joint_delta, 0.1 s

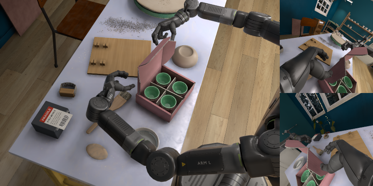R joints 62 34 -57 52 131 -64 -9, 588 -137 181, -39 82 -41, 91 42 -2, 43, tips 15 18 124, 24 76 125, 6 76 126, -10 40 66, -21 39 60. L joints 58 30 -43 51 118 -69 -5, 590 133 182, -40 -82 -41, -90 43 3, 44, tips 15 -17 124, 23 -76 125, 6 -77 126, -10 -40 66, -21 -39 60. Torso joints 285. Base. Camera 193 682 1114, 29 -47 -83, -82 -57 4

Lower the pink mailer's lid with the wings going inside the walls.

R499501500502500502501499t500501500i500499500m500499500r500500500l500500499 L498501500505499503503499t500500500i500501500m500501500r500500500l501500499 B500500500
